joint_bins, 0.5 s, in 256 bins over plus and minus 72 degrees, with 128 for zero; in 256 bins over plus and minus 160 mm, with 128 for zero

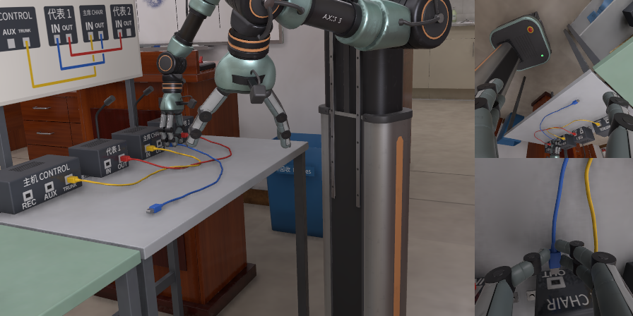R joints -45 51 60 102 -33 -90, 76 -612 821, 12 8 -99, 84 53 14, 7, tips 0 -13 143, 12 9 146, -12 13 146. L joints -14 1 120 24 -108 165, 315 156 999, -7 -36 -93, 93 -36 7, 126, tips 0 75 145, 12 -74 147, -12 -74 147. Torso joints 932. Base. Camera 765 881 1194, -50 -82 -26, -84 53 -6

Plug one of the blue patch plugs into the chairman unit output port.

132 127 122 135 124 119 0 128 128 128 128 128 128 128 128 128 128 128 128 128 128 128 255 128 128 128 128 128 128 128 128 128 128 128 128 128
